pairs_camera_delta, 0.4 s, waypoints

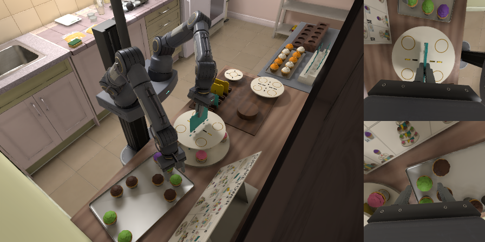R -29 230 1012, 13 77 62, -85 41 -33, 69. L 78 -33 1080, -8 77 64, -74 -47 48, 4. Base. Camera 988, -4 -68 -73

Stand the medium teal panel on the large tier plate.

R: position x=+0 y=+0 z=+0 rotation rx=+0.0 ry=+0.0 rz=+0.0 | L: position x=+3 y=+12 z=+15 grip=-4 | base forward=+0 left=+0 turn_left=+0.0
